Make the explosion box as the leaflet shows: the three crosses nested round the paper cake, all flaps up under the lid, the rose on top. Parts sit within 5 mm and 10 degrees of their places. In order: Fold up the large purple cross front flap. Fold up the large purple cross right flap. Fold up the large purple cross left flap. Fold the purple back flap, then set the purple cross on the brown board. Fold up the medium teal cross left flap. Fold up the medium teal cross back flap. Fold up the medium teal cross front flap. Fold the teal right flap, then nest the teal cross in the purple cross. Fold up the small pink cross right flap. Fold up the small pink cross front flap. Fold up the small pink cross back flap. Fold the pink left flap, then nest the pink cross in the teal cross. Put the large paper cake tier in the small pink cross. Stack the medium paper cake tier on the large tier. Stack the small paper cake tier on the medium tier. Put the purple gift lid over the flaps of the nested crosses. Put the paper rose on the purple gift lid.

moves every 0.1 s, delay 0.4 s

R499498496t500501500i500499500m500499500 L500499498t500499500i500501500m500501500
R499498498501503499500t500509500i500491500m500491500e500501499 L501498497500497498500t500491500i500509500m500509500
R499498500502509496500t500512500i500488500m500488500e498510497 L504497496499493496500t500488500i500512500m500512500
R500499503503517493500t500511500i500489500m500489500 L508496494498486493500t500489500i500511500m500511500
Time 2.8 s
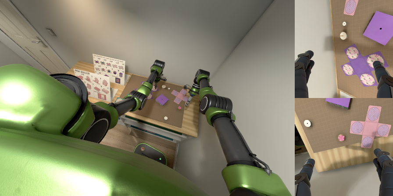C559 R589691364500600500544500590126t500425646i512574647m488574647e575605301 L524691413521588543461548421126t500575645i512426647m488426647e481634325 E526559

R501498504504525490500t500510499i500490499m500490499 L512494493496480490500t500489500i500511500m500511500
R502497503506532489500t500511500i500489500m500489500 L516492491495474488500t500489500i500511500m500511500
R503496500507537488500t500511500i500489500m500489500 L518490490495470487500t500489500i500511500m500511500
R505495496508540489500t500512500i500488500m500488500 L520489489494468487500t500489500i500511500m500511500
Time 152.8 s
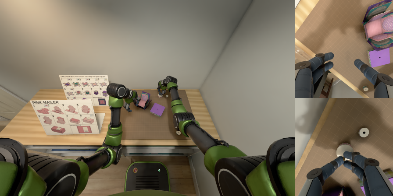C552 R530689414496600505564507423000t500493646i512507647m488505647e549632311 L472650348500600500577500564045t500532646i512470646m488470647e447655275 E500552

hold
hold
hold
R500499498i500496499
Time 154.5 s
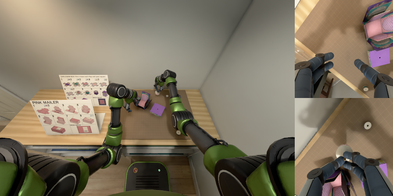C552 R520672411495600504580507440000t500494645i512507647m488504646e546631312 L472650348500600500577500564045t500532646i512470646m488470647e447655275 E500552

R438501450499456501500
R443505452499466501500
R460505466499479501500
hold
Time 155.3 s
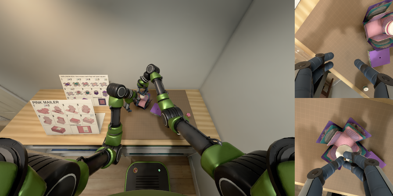C552 R486662388494600499595506532000t500494645i512507647m488504646e532626314 L472650348500600500577500564045t500532646i512470646m488470647e448655275 E500552

hold
R500507499502500498500
R499517499504500497500
R499529499506500496500
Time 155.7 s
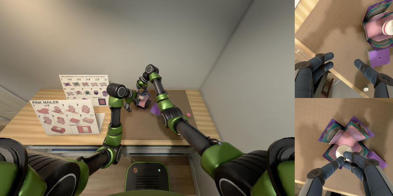C552 R485662388493600498594507533000t500494645i512507647m488504646e531626313 L472651348500600500577500564045t500532646i512470646m488470647e447655275 E500552

R499537499506500496500
R499541499505500496500
R500543498
R500537499502500499500
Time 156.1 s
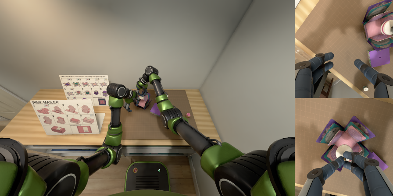C552 R485666388495600500594504533000t500494645i512507647m488504646e531627313 L472650348500600500577500564045t500532646i512470646m488470647e448655275 E500552

R500531499
R500521499
R500515498
R501509499
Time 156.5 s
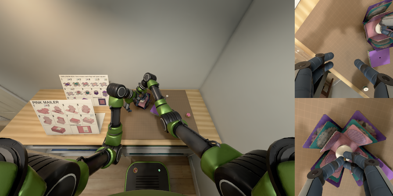C552 R485679388499600505594499533000t500494645i512507647m488504646e530630309 L472650348500600500577500564045t500532646i512470646m488470647e448655275 E500552

R501505499t500502500i500497499
Rt500501500i500499500m500499500
Rt500499500i500501500m500501500
Rt500498500i500502500m500502500
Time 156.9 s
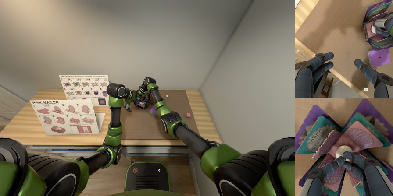C552 R485687388499600506594499533000t500494645i512507647m488504646e530631308 L472650348500600500577500564045t500532646i512470646m488470647e448655275 E500552

Rt500496500i500504500m500504500
Rt500495500i500505500m500505500
Rt500494500i500505500m500507501
Rm500506501
Rt500497500
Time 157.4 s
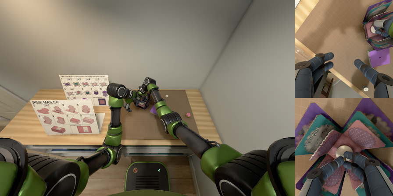C552 R485688388499600506594499533000t500492645i512509647m488505646e530631308 L472651348500600500577500564045t500532646i512470646m488470647e448655275 E500552

Rm500503500
hold
hold
hold
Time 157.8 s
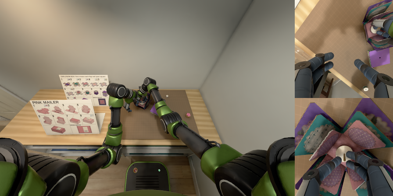C552 R485688388499600506594499533010t500486645i512514647m488512646e530631308 L472650348500600500577500564045t500532646i512470646m488470647e448655275 E500552

hold
R500495499
R500490499
R500482499
R500475499
R501467498
R502463497t500496500i500504500m500504500
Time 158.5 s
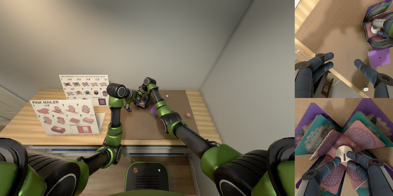C552 R485688388499600506594499533012t500485645i512514647m488514646e530631308 L472650348500600500577500564045t500532646i512470646m488470647e448655275 E500552

R512469488500503500500t500487500i500513500m500513500
R524479477499507500500t500487500i500513500m500513500
R538490464499513500500
R547494456499517501500
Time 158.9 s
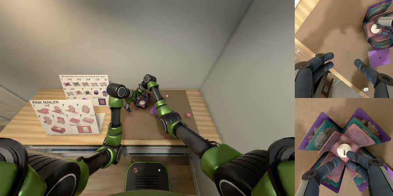C552 R485679388499600506594499533012t500485645i512514647m488514646e530631308 L472650348500600500577500564045t500532646i512470646m488470647e448655275 E500552

R553498449499521501500
R556501446498524501500
R556505445498527501500
R556508446498529501500
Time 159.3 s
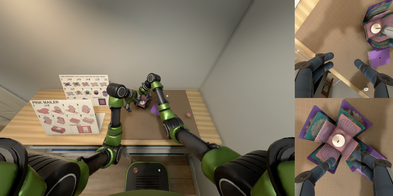C552 R493672380499600506597499524037t500472645i512527647m488527646e534637303 L472651348500600500577500564045t500532646i512470646m488470647e448655275 E500552

R555512447498531501500
R554514448497531500500
R554517448497531500500
R554518447498530500500
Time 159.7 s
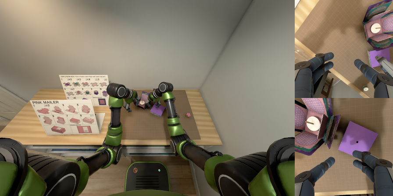C552 R511673363499600505600501496039t500471645i512528647m488528646e544651285 L472650348500600500577500564045t500532646i512470646m488470647e447655275 E500552

R555518447498529500500
R554518447498527500500
R553517449498525499500
R549517451499522499500
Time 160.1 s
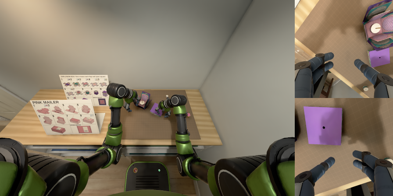C552 R530678346499600502592502461039t500471645i512528647m488528646e551659263 L472650348500600500577500564045t500532646i512470646m488470647e447655275 E500552

R542516458499518499500
R533514467499514499500
R521509480
R510505490
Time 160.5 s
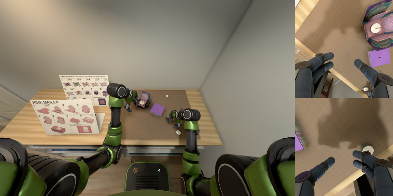C552 R548684329499600501576501435039t500471645i512528647m488528646e552660240 L472650348500600500577500564045t500532646i512470646m488470647e447655276 E500552

hold
hold
hold
hold
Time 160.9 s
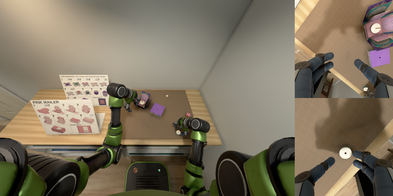C552 R558688319499600500565501424039t500471645i512528647m488528646e547658226 L472650348500600500577500564045t500532646i512470646m488470647e447655276 E500552

R499505500500501500500
R499511500
R499516500
R500517500
R500515499
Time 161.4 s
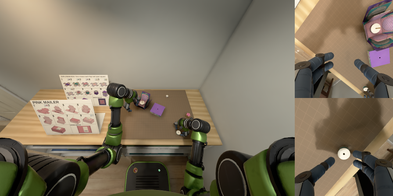C552 R559689318500600500565500424039t500471645i512528647m488528646e547658226 L472650348500600500577500564045t500532646i512470646m488470647e447655276 E500552

R500513499
R500508499
R500505499
hold
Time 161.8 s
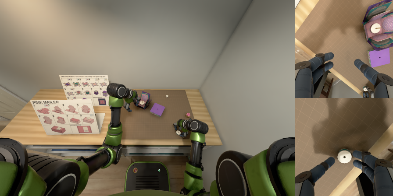C552 R559694319500600500564500423039t500471645i512528647m488528646e546658225 L472651348500600500577500564045t500532646i512470646m488470647e447655276 E500552

hold
hold
Rt500505500i500495500m500495500
hold
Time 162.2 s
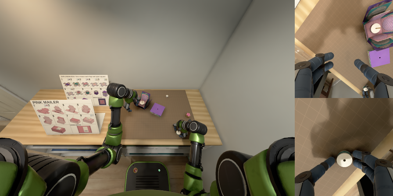C552 R559697318500600500564500423039t500471645i512528647m488528646e546658224 L472651348500600500577500564045t500532646i512470646m488470647e447655276 E500552

Rt500505500i500495500
Rt500505500i500494500m500495500
Rt500505500i500495500
Rt500499500i500499500m500495500
Rt500501500i500498499m500499500
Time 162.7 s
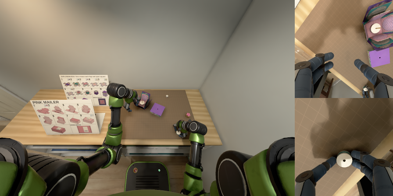C552 R559697318500600500564500423031t500475645i512524647m488524646e546658224 L472651348500600500577500564045t500532646i512470646m488470647e447655276 E500552

Rt500505498i500495498m500498499
Rt500507498
Rt500505498i500496499
hold
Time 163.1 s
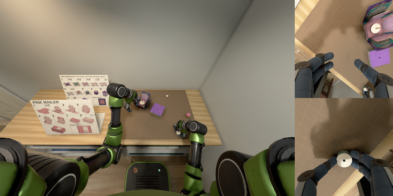C552 R559697318500600500564500423027t500477646i512522647m488520647e546658224 L472650348500600500577500564045t500532646i512470646m488470647e447655276 E500552

Rt500504499
Rm500497499
hold
hold
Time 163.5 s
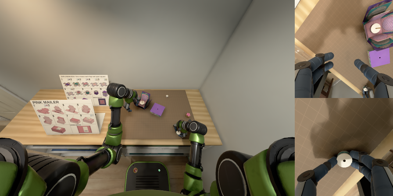C552 R559697318500600500564500423026t500478645i512521647m488521646e546658224 L472651348500600500577500564045t500532646i512470646m488470647e447655276 E500552

R499495500t500505499i500495499
R498491501500499500500
R491484508500496500500
R482479516500492500500
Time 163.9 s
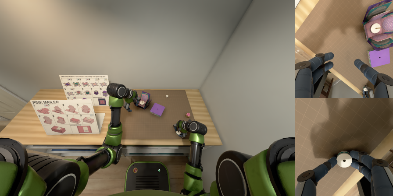C552 R559697318500600500564500423026t500478645i512521647m488521646e546658224 L472651348500600500577500564045t500532646i512470646m488470647e447655276 E500552

R471475528500487500500
R461473536500483500500
R452472545500479500500
R446472551500476500500m500497499
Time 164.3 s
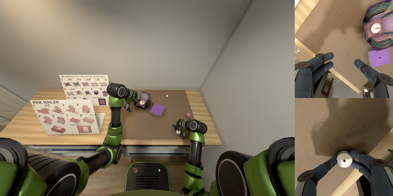C552 R557694320500600500566500425025t500478645i512521647m488521646e547658225 L472650348500600500577500564045t500532646i512470646m488470647e447655276 E500552

R440472556500473501500i500494498
R436473560500471501500
R433475562501470501500
R432476563501469501500
